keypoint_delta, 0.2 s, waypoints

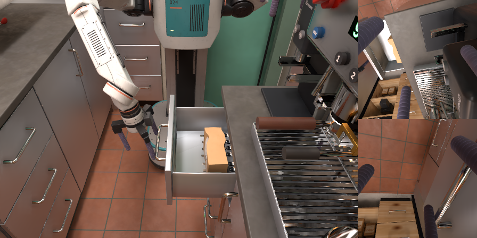R -118 674 617, 21 98 0, 50 -10 86, 116. L 281 245 754, 0 100 0, 100 0 -2, 116. Camera 749, 0 67 75, 100 0 0

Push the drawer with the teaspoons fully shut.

R602499500497499494503500502 L501500500499500501499500501
